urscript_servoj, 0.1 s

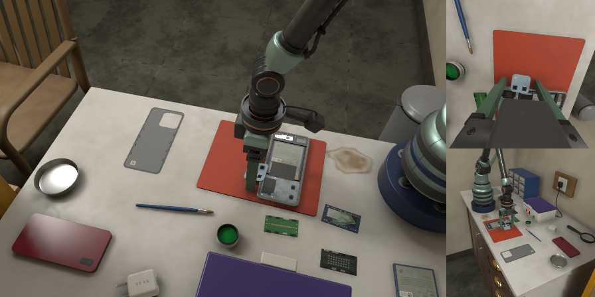R joints 37 26 130 23 10, 256 -192 16, 0 0 -100, -73 -69 0, 62. Camera 504 103 582, -31 -52 -80, -86 51 0
servoj([0.6438, 0.4586, 2.2705, 0.4075, 0.1684])
rq_move(57)

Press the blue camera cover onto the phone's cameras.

servoj([0.6433, 0.4593, 2.2747, 0.4024, 0.1691])
